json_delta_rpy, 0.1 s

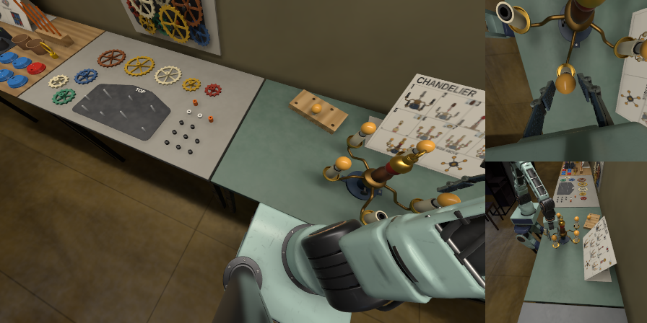R 332 -325 182, 0 1 -100, 98 19 0, 56. Base. Camera -24 161 683, 40 18 -90, 42 -91 0

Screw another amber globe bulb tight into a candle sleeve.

{"arm": {"grip": 0.28}}
